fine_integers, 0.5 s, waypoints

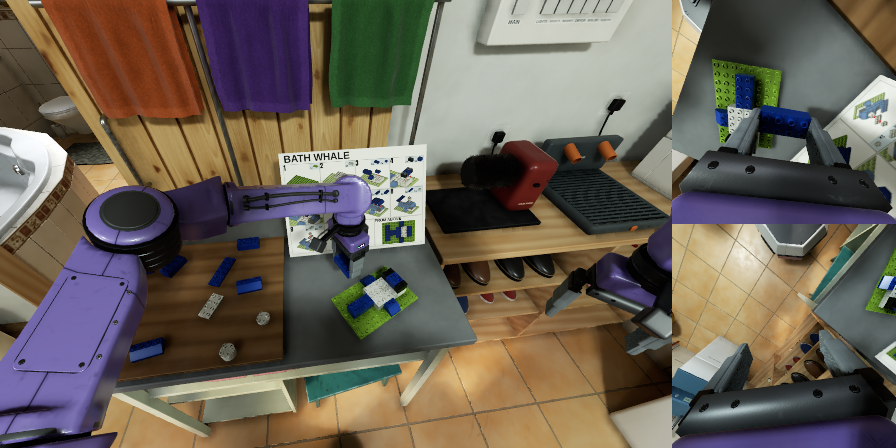R 351 -376 237, 0 0 -100, 50 86 0, 94. L 540 11 108, -1 1 -100, 80 60 0, 62. Base. Camera 132 6 640, 71 5 -70, 7 -100 0
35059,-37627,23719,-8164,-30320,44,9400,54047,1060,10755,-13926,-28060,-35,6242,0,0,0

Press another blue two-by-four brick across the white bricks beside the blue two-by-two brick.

35041,-37614,23710,-8164,-30318,29,9400,52538,-8919,8888,-13525,-28340,-35,5243,-1,-2,1
